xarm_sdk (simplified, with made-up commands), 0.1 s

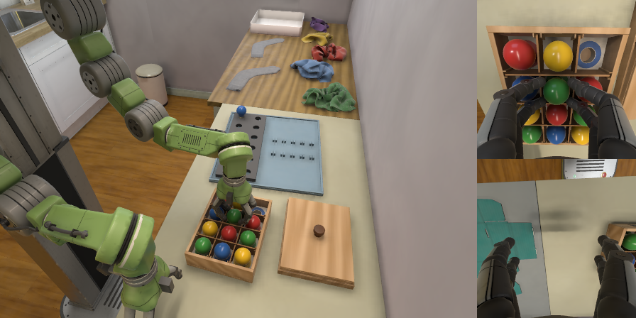R 459 -294 147, 0 0 -100, 0 100 0, 126, tips 18 -74 147, 18 74 147, -18 74 147, -18 -74 147. L 545 21 77, -1 0 -100, 100 -6 -1, 33, tips 19 24 146, 18 -25 145, -18 -25 145, -18 25 146. Base. Camera 679 -495 784, -17 72 -67, 97 23 0
right.set_servo_cartesian([459.1, -294.0, 147.4, 179.9, -0.1, 180.0])
right.set_gripper_position(850)
right.move_thumb(18.4, -73.8, 146.7)
right.move_index(18.4, 73.6, 146.7)
right.move_middle(-18.4, 73.6, 146.7)
right.move_ring(-18.4, -73.6, 146.7)
left.set_servo_cartesian([544.7, 21.1, 76.7, -179.6, 0.0, 86.6])
left.set_gripper_position(224)
left.move_thumb(18.8, 24.4, 145.8)
left.move_index(18.4, -24.8, 145.5)
left.move_middle(-18.4, -24.7, 145.4)
left.move_ring(-18.4, 24.9, 146.0)
base.move(0.0, 0.0, 0.0)

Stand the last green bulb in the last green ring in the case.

right.set_servo_cartesian([459.2, -294.0, 147.3, 180.0, 0.0, 180.0])
left.set_servo_cartesian([544.5, 21.5, 75.7, -179.6, 0.1, 86.5])
left.set_gripper_position(318)
left.move_thumb(18.8, 31.4, 146.3)
left.move_index(18.4, -32.7, 146.5)
left.move_middle(-18.4, -32.6, 146.4)
left.move_ring(-18.4, 30.5, 146.2)
